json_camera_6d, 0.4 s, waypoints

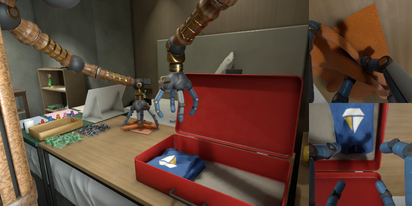R 97 43 866, 4 97 23, -12 -22 97, 115, tips 0 -68 179, 67 0 179, 0 67 179, -67 0 179. L -96 149 1398, 4 97 23, -15 24 -96, 7, tips 0 13 180, 115 0 177, 0 -14 181, -124 0 174. Base. Camera 502, -4 -97 -23
{"right": {"position": [0.097, 0.043, 0.866], "rotation": [-0.992, 0.063, -0.112, -0.123, -0.224, 0.967], "gripper": 0.115, "thumb": [0.000, -0.068, 0.179], "index": [0.067, 0.000, 0.179], "middle": [0.000, 0.067, 0.179], "ring": [-0.067, 0.000, 0.179]}, "left": {"position": [-0.096, 0.149, 1.398], "rotation": [0.988, -0.007, -0.153, -0.147, 0.235, -0.961], "gripper": 0.007, "thumb": [0.000, 0.013, 0.180], "index": [0.115, 0.000, 0.177], "middle": [0.000, -0.014, 0.181], "ring": [-0.124, 0.000, 0.174]}, "base": [0.000, 0.000, 0.000]}

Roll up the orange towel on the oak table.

{"right": {"position": [0.097, 0.043, 0.866], "rotation": [-0.992, 0.064, -0.112, -0.123, -0.223, 0.967], "gripper": 0.115, "thumb": [0.000, -0.068, 0.179], "index": [0.067, 0.000, 0.179], "middle": [0.000, 0.067, 0.179], "ring": [-0.068, 0.000, 0.179]}, "left": {"position": [-0.075, 0.160, 1.349], "rotation": [0.985, -0.003, -0.170, -0.165, 0.235, -0.958], "gripper": 0.000, "thumb": [0.000, -0.002, 0.172], "index": [0.116, 0.000, 0.176], "middle": [0.000, 0.009, 0.167], "ring": [-0.128, 0.000, 0.171]}, "base": [0.000, 0.000, 0.000]}
